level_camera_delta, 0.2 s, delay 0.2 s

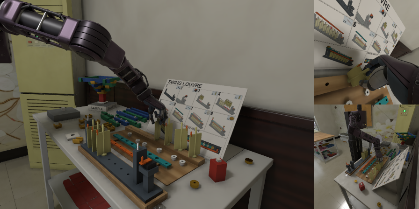R 5 256 764, -1 100 0, 100 1 0, 18, tips 13 24 105, 20 55 105, 5 55 105, -8 33 55, -18 33 50. Base. Camera 1143, 1 23 97, 100 -2 0

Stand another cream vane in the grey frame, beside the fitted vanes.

R503500500500500500483t500510500i500493500m500491500l500500500 B500500500
